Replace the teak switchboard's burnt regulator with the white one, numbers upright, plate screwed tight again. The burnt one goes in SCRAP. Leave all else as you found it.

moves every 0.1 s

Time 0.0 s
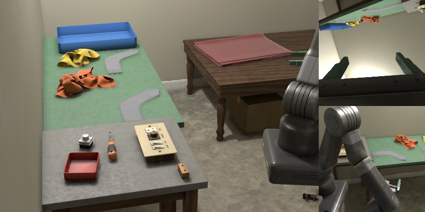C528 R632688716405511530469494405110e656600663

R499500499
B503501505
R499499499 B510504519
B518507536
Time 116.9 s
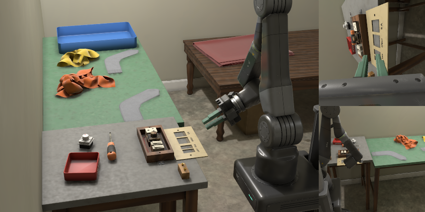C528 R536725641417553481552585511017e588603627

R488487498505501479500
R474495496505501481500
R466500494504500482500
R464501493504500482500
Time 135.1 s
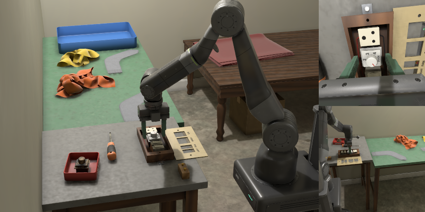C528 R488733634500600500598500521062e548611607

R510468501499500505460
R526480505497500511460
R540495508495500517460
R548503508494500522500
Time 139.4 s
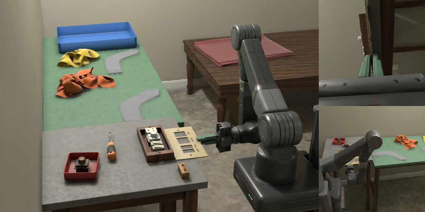C528 R529743640402503478503600500003e579656692

hold
hold
R500493499
R500483499500500500500
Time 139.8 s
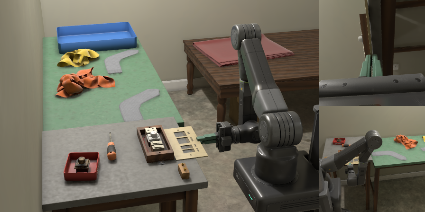C528 R529742640402503478503600500003e579654691

R500472498
R499465499
R493466497
R486473495
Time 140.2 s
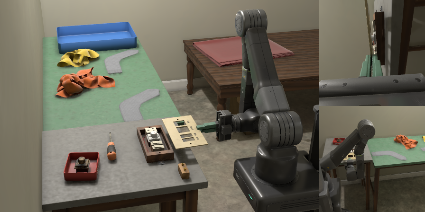C528 R528729640402503478503600501003e580636678

R474485493
R463495491
R458499489
R459500488
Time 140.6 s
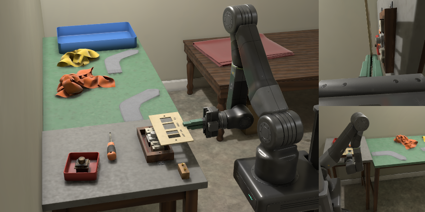C528 R513725637402503478503600500003e566631668

R465503490
R472508492
R485513496
R496516498
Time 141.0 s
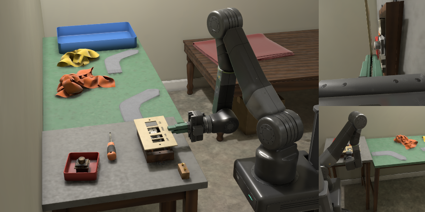C528 R501728634402503478503600500003e553634665

R501512500
hold
R501501499
R500500499
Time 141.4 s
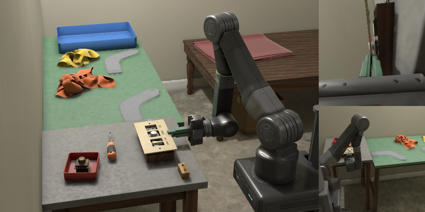C528 R501731634402503478503600500003e551638668

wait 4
R501499499
hold
hold
hold
R501500500
